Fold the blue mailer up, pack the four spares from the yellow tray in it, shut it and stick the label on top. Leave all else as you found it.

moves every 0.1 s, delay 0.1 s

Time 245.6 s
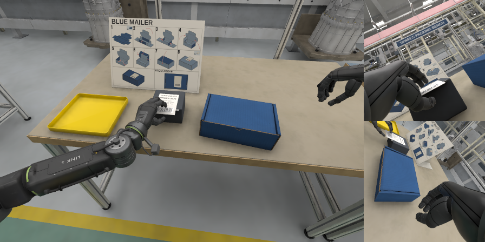C545 R601574341499600501443499582009t513529604i517550605m504550605r489551602l477552592e629551253 L487600358543558569492579439031t513482604i517439605m503439605r489439602l477437592e399592278 E500545

L499499502
hold
hold
Lt500496500i500504500m500505500r500505500l500505500
hold
Lt500496500i500504500m500505500r500505500l500505500
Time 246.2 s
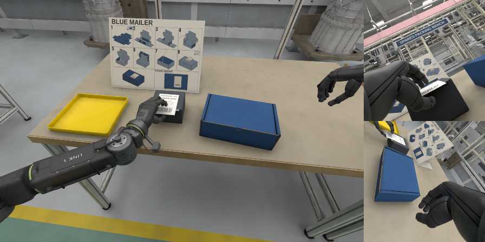C545 R601574341499600501443499582009t513529604i517550605m504550605r489551602l477552592e629551253 L487601360543558569492579439027t513480604i517441605m503441605r489441602l477439592e400592278 E500545

Lt500497500i500504500m500505500r500505500l500505500
Lt500497500i500504500m500505500r500505500l500505500
Lt500497500i500504500m500505500r500505500l500505500
Lt500497500i500504500m500505500r500505500l500505500
Lt500496500i500504500m500505500r500505500l500505500
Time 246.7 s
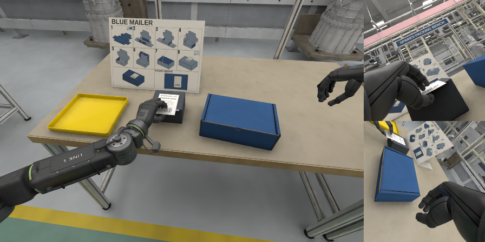C545 R601574341499600501443499582009t513529604i517550605m504550605r489551602l477552592e629551253 L487601360543558569492579439016t513476604i517447605m503449605r489449602l477447592e400592278 E500545

Li500505500m500505500r500505500l500506500
Lt500496500i500505500m500505500r500501500l500506500
Lt500496500i500505500m500501499l500505500
Lt500495500i500505500
Lt500494500i500505500
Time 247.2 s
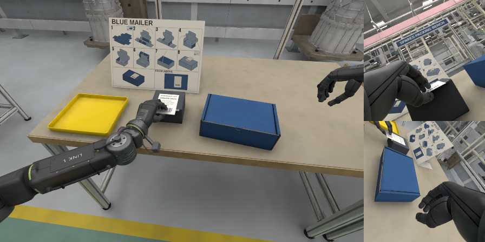C545 R601574341499600501443499582009t513529604i517550605m504550605r489551602l477552592e629551253 L487600360543558569492579439007t513472605i517454605m503452606r489451603l476455592e400592279 E500545

Lt500495498i500502499m500504499r500502499l500502500
Lt500491497i500503498m500505499r501503499
Ll501502499
Lt500494498i500502499
Lt500494498
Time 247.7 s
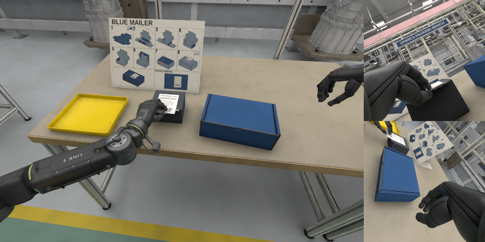C545 R601574341499600501443499582009t513529604i517550605m504550605r489551602l477552592e629551253 L487600360543558569492579439002t513469604i518456605m503452606r490452602l476457592e400592279 E500545

Lt500493498i500503499m501505498
Lt501492497l500501500
Lt501491497i499504498m500506498
Lt501490496i499505497m500507497
Lt501489496i499506497r500502499
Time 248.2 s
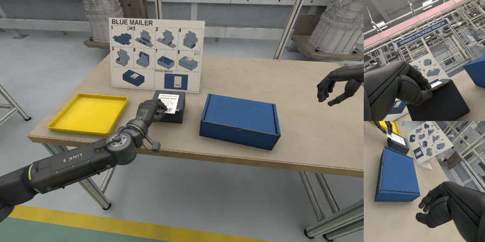C545 R601574341499600501443499582009t513529604i517550605m504550605r489551602l477552592e629551253 L487600360543558569492579439000t513467603i517457604m503452606r490452602l476457592e400592279 E500545

L499499500i500506498l501502499
L499494501
R499499499 L500487503m500508497
L500479505500499500500
L500472507m500504498
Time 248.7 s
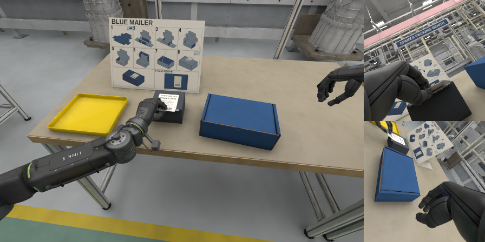C545 R601574341499600501443499582009t513529604i517550605m504550605r489551602l477552592e629551253 L487598360543558569492579439000t513466603i518457604m503456605r490454601l477457591e400591279 E500545

L500467508t501491497
L501461509498500500500t500495498i499505498m501501499r500499500l500499500e499475515
L501456510496500500500m501502499e500468518
R499499498 L501447509493500500500e499457520
L502437507489500501500e500446522
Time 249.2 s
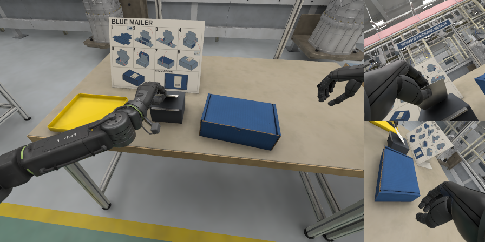C545 R601574341499600501443499582009t513529604i517550605m504550605r489551602l477552592e629551252 L487585364542560568493577437000t513466603i517457605m504456604r490453601l477457591e400584284 E500545

L515437500486501502500
L539449493484503503500
R499498499499500500500 L563466488486505503500t500492498i500506498
L579482486489506502500t501491497i500507497e560477541
L586493485494506501500t501490497m500503499e566489537
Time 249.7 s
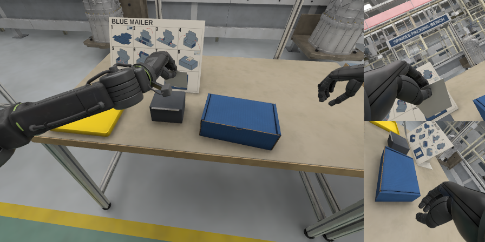C545 R601574341499600501443499582009t513529604i517550605m504550605r489551602l477552592e629551252 L499566364542572556489565425000t513466603i517457605m504456605r490453601l477457591e406566295 E500545

L588499484500506500500i499508497e569498531
R499499498500500499500 L588504483507506498500e571511524
L587508482515506496500m500504498e572520517
L587512482521505494500e572531509
L587515482527505493500e574537502
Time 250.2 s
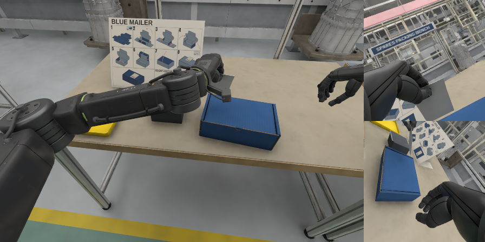C545 R601574340500600500443500582009t513529604i517550605m504550605r489551602l477552592e629551253 L533566358547569555484568429000t513466603i517457605m503457605r490453601l477457591e431565307 E500545

L573514484525505493500e563534497
L548510488518504495500
L523505492t501489496i500509496
hold
Lt500494498i500507497m500502499l500499500
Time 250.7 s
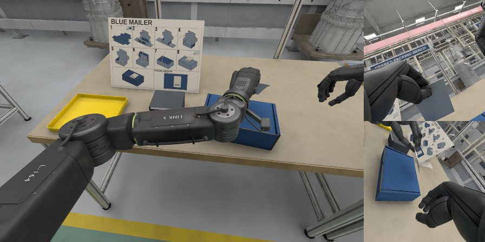C545 R601574340500600500443500582009t513529604i517550605m504550605r489551602l477552592e629550253 L555570354554551567485584448000t513466604i517457605m503457605r490453601l477457591e452575307 E500545

L500500499
hold
hold
R490503506499503500500 L499509499500499497500
R482508513499504499500 L500519500499499495500
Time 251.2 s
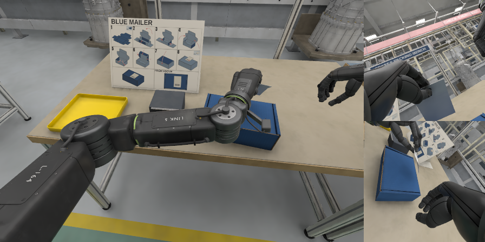C545 R601574340500600500443500582009t513529604i517550605m504550605r489551602l477552592e629550253 L556570354554550568486585449000t513466604i518457605m503456605r490453601l477456591e453576307 E500545

R475512519498506499500 L500525501499499495500
R472514522498506499500 L500525501499499496500
R472514523498507499500 L499521500
R472514522498507499500 L499518498e501510496
R472514522498507499500 L498516495e499508497
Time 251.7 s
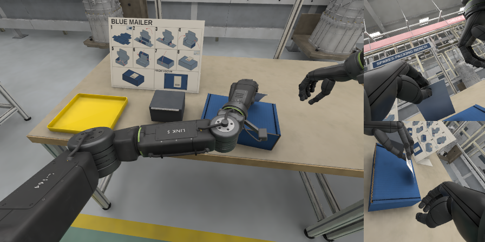C545 R592579348501600497450503586009t513529604i517550605m504550605r489551602l477552592e627550260 L556579354556548568491585448000t513466604i518457605m503456605r490453601l477456591e454583304 E500545

R471514522499506499500 L497516491e498508497
R470513521499506498500 L496516488
R468513519 L495516487
R467512518499504499500 L495516487
R467512517499504499500 L496517488
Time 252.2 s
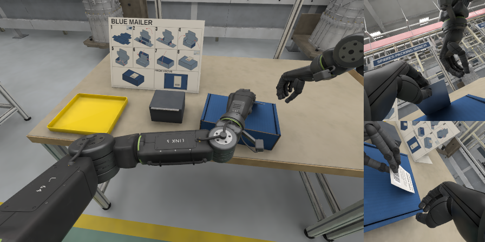C545 R581584356503600494456506590009t513529604i517550605m504550605r489551602l477552592e622549270 L555585351556548568491585448000t513466604i518457605m503456605r490453601l477456591e453587303 E500545

R466511515e484496523 L497518489
R464510512e484497522 L497519490
R463509510 L497519491
R464510509 L497518492
R474513506 L498514495
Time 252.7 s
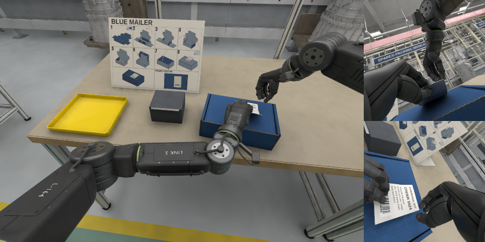C545 R568589362503600493459508591009t513529604i517550605m504550605r489551602l477552592e616549279 L554592348556548568491585448000t513466604i518457605m503456605r490453601l477456591e452592301 E500545

R484515503
R493518501 L499503498
R497519499
R499519499
R499518499
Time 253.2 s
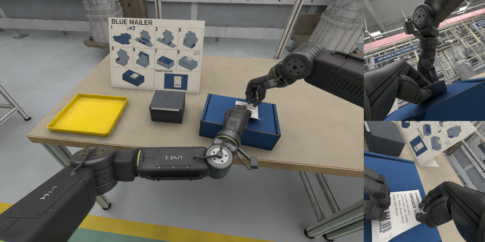C545 R563595364503600493459508591009t513529604i517550605m504550605r489551602l477552592e613551283 L554595347556548568491585448000t513466604i518458605m503456605r490453601l477456591e451594299 E500545

R499514499
hold
Ri501501501
Rm500501501
Ri501502502m500501502
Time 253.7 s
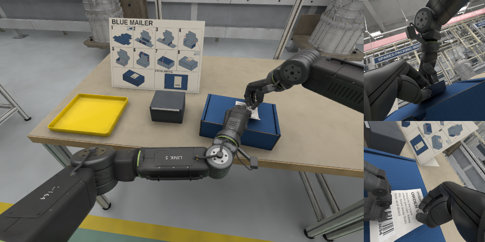C545 R563598364502600494459506591007t513529604i517548604m504549604r489551602l477552592e613552283 L554595347556548568491585448000t513466604i518458605m503456605r490453601l477456591e452594300 E500545

Ri501503502m500502502
Lt500495498i499505498m500502499l500499500
Ri501504502 Lt500498500i500502500m500501500l500499500
Ri501505502m499503502 L500498500t500501500i500499500m500499500
Lt500501500i500499500m500498500r500498500l500499500
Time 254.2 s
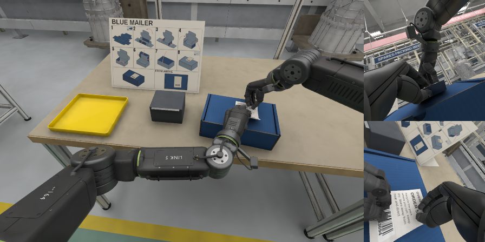C545 R563597365502600495459506591006t513529604i518547605m504548605r489551602l477552592e613552283 L554595347556548568491585448000t513467604i518457605m503456605r490453601l477455591e452594300 E500545

Ri501506502m499504502 Lt500502500i500498500m500498500r500497500l500498500
Lt500503500i500497500m500497500r500496500l500497500
Ri501507502 Lt500507500i500492500m500493500r500494500l500494500
Rm500505502 L499500500t500510500i500491500m500492500r500494501l500493500
Ri501507502 Lt501510500r500497501l500492501
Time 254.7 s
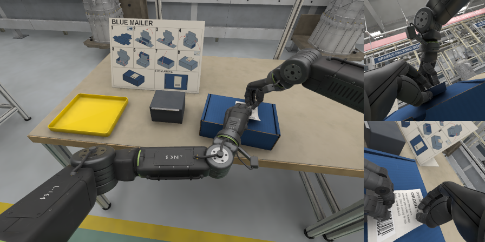C545 R563597365502600495459506591007t513529604i518548605m503549605r489551602l477552592e613552284 L554595347556548568491585448008t512472604i518452605m503450605r490447601l477451591e452594300 E500545

Ri501508502 Lt501508500i500496500
Ll499497500
Rm500505502 L499498499
Ri501509502
Rm500505502 L499497499t501501500
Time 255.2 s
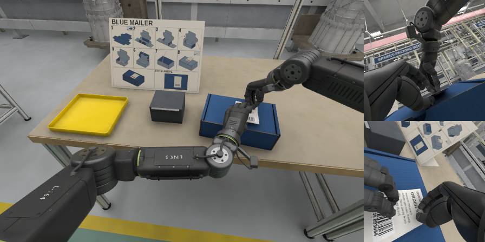C545 R563597364502600495459506591007t513529604i518548605m503549605r489551602l477552592e613552284 L554595347556548568491585448022t512480604i518446605m503446605r490446602l477444591e452594300 E500545

L499496499t501500501
Ri501509502m500505502 Lt501497501e500495503
L499497500t500495500
Ri501509502
Rm500505503 L499499499
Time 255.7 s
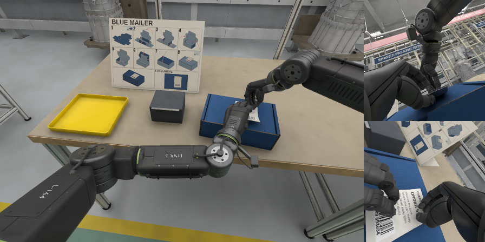C545 R563597365503600495459506591008t513529604i518549605m503550605r489551602l477552592e613552284 L554594347556548568491585448019t513478605i518446605m503446605r490446602l477444591e452593301 E500545

Ri500510503
L499500498
L499500497
L498500497
hold
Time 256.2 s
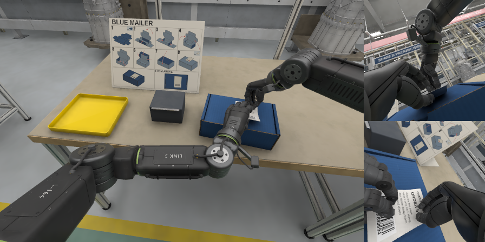C545 R563597365503600495459506591008t513529604i517549605m503550605r489551602l477552592e613552284 L554594347556548568491585448018t513476604i518446605m503446605r490446602l477444591e451592301 E500545

Ri501511502
hold
Rm500506503
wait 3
Ri501512503
L500501501
hold
Rm499506503
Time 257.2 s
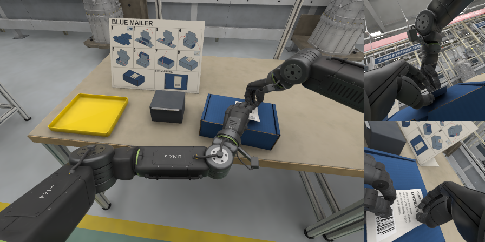C545 R563597365503600495459506591008t513529604i518549605m504550605r489551602l477552592e613552284 L554594346556548568491585448018t513476604i518446605m503446605r490446602l477444591e451593301 E500545

hold
hold
L498500498
L497500494
Ri502513502 L495500487
L493499481
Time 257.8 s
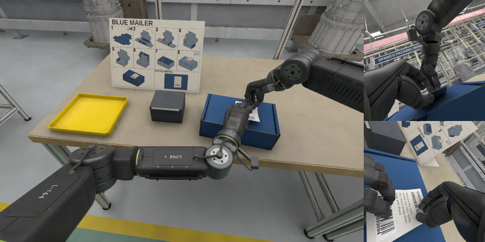C545 R563597365503600495459506591008t513529604i517549605m503550605r489551602l477552592e613552284 L554594346556548568491585448018t513476604i518446605m503446605r490446602l477444591e451593301 E500545

L488495478498502502500
Rm500506503 L483490481495504506500e479489505
L474483492490509515500e465465515
L468477504485513523500e456440521
L467479514481517529500e455421522
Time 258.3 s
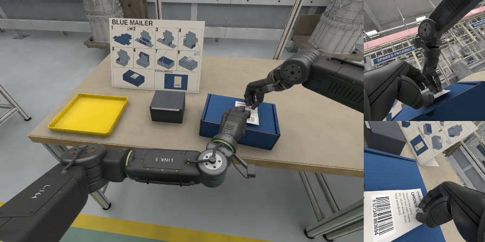C545 R563597365503600495459506591008t513529604i518550605m503550605r489551602l477552592e613552284 L549592339555553564485582445018t513476604i518446605m503446605r490446602l477444591e445591302 E500545

Ri501512503 L470484520479519532500
Ri500512503 L474492523477520534500
L478497526477520534500
L480500528476519533500
L481503529477518531500
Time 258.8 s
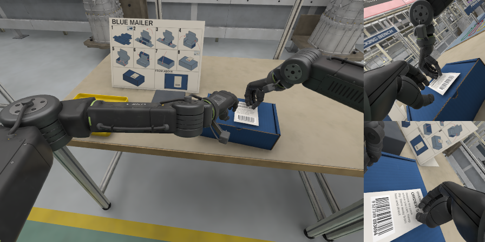C545 R563597365503600495459506591008t513529604i518550606m503550606r489551602l477552592e613552284 L538589345537587534441550436018t513476604i518446605m503446605r490446602l477444591e433560308 E500545

L485509525480515526500
Rm500505502 L489517520485512520500
Ri501512502 L494525511490509513500
L497529505
L498523502
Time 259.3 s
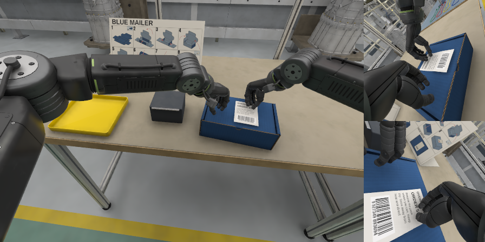C545 R563597365502600495459506591008t513529604i518550606m503550606r489551602l477552592e613552284 L531594353508599506419511442018t513476604i518446605m503446605r490446602l477444591e440543309 E500545

hold
L499506500
hold
Ri500511502
Rm500504502 Lt499501501
R499509498
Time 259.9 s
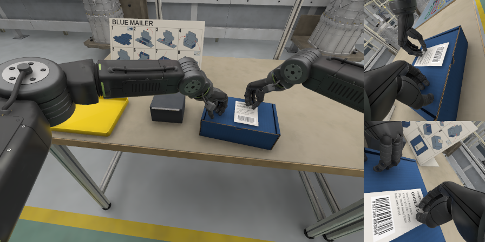C545 R563597365503600495459506591009t513529604i518551606m503551605r489551602l477552592e613552284 L531598354506600504417507444017t513475604i518446605m503446605r490446602l477444591e441546310 E500545

R497509488i501510502
R493509476e509498489 Lt499501501
R490508465m500502502 Lt499501501
R488509459i501505501m500501501
R488509458i501500500m500499500
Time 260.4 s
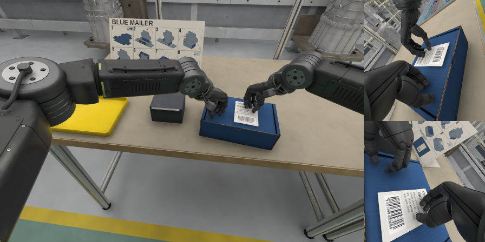C545 R562597358503600496460505591015t513529604i517560607m503554607r489551602l477552592e616552281 L531598354506600504417507444017t513475605i518446605m503446605r490446602l477444591e441546309 E500545

R487509458
R484509462i501488499m500498499
R482508470i501485499m500497499
R478507482i501484498m500498499 Lt498502500
R475506495i501486497m500498499
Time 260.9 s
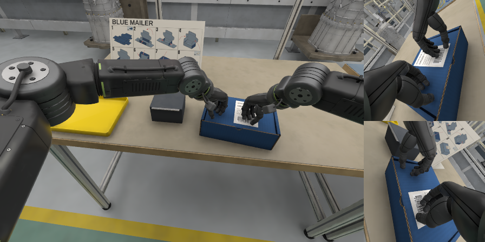C545 R556597345502600496460505591014t513529604i517559607m503551606r489551602l477552592e620552275 L531598354506600504417507444017t513475605i518446605m503446605r490446602l477444591e441545309 E500545

R480506510i501489497
R488504523i501495498
R498502532m500503501e485497519 Lt498501501
R505501537i500502501m500505502
R510502540500500500500i500504502m500506503
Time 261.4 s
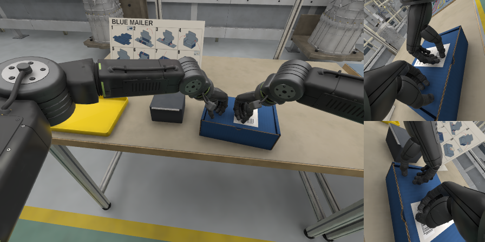C545 R551598350503600493459507591005t513528604i518544603m504546603r489551602l477552592e616552281 L531598354506600504417507444017t513475604i518446605m503446605r490446602l477444591e441545309 E500545

R511502541t499501500i500505502m500506503
R512503541i500506502m500507503
R512503539i500508502
R509504529i500508503m499508504 Lt498503500
R506504518i500509503m499508504
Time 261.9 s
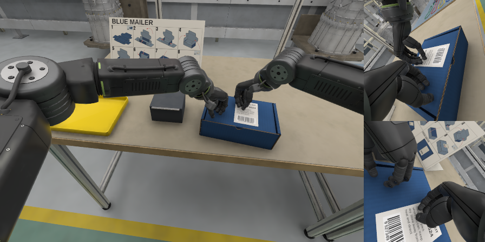C545 R555597365503600493459507591005t512529604i518545604m504547604r489551602l477552592e610551288 L531598354506600504417507444016t513475605i518446605m503446605r490446602l477444591e441545309 E500545

Ri500509503m499509504 Lt498504500
Ri500510503 Lt498504501
Ri500511503m499509504
Ri500511503m499509504
R501503501t500497500i500515502m500512503r500503500l500503500 L500505501t499508501i500497500m501497500r500496500l500496500
R501492501t500491500i500522501m500519503r500508500l500508500 L499496501t499515500i500491500m501491500r500491500l500491500
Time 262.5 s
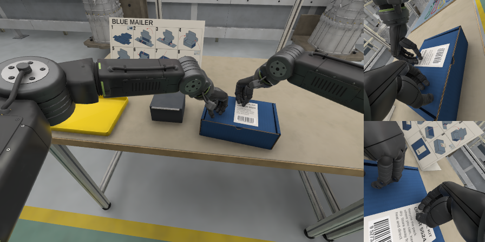C545 R556597368503600494459507591006t512529604i517547605m503549605r489551602l477552592e608552290 L531598354506600504417507444017t512475604i518446605m503446605r490446602l477444591e441545310 E500545

R503478499500500500500t500486501i500529500m500522502r500512500l500510500 L498485501t499523500i500486500m500486500r500487500l500489500
R513466490501500500500t500483501i500531497m500526500r500515500l499515500e512486487 L492475501t499531498i500483500m500483500r500487500l500486500e492486497
R525457477504499501500t500482500i500516498m500521497r500518500l500516500e524485474 L486466500501500499500t500519499i500486500m500486500r500486500l501488500e486483495
R539458463506499502500t500487499i500503500m500508498l500512499 L477462501501501498500t501504500e481484495
R549466455506499503500i500495501m500499499r500508500l501506499 L471463504501501498500t501495501
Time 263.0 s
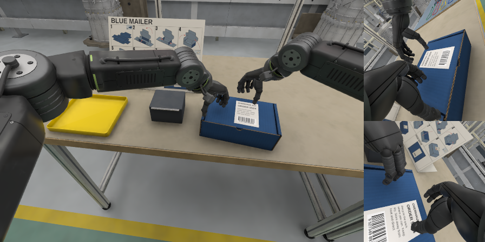C545 R560588364502600496459505591061t512508605i517582604m503581605r489572603l477573592e611549285 L529591353506600504417507444066t512504604i518425605m503426605r490427603l477425591e439542307 E500545

R555472452506499503500i500495501m500495500l500503499 L463466508501501498500l500498499
R558475451506498504500 L456469511502501498500
R559475450507498504500 L452470511502501497500
R559475449507498504500 L450470511502502497500
R559475449507499503500 L451470510
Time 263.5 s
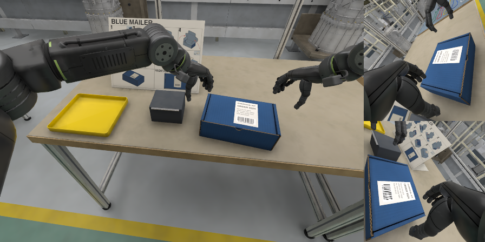C545 R581577347497600505457494590061t512503604i517577605m503577605r489576603l477578591e626550262 L514579357509599506417511445062t512498605i518424605m504424605r490424602l477422590e427539304 E500545

R556476452507499503500 L453472510501502498500e472499488
R541482464 L465480508501501498500
R524489478 L478488504
hold
hold
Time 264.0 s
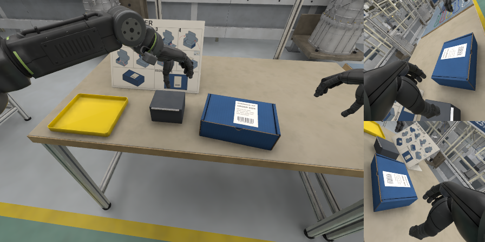C545 R598570333494599513457486589061t512503604i517577605m503577605r489576603l477578591e632553241 L500570361512599508416514447062t512498605i518424605m504424605r490423602l477422590e417539301 E500545

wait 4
R499500499
L499500498
hold
L499499498
hold
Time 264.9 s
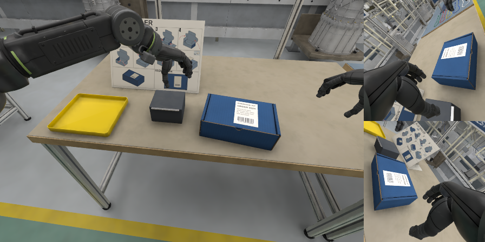C545 R598570333494599512457486589061t512503604i517577605m503577605r489576603l477578591e632553239 L500570361512599507416514447062t512498605i518424605m504424605r490424602l477422590e416539300 E500545

R499499499
hold
hold
hold
hold
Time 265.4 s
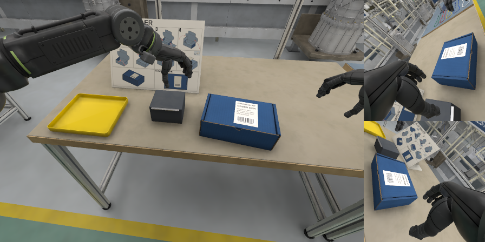C545 R598570333494599512457486589061t512503604i517577605m503577605r489576603l477578591e632553239 L500570361512599507416514447062t512498605i518424605m504424605r490424602l477422590e416539300 E500545

hold
hold
hold
hold
hold
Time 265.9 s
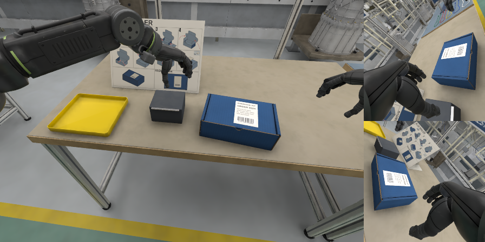C545 R598570333494599512457486589061t512503604i517577605m503577605r489576603l477578591e632553239 L500570361512599508416514447062t512498605i518424605m504424605r490424602l477422590e416539300 E500545

done
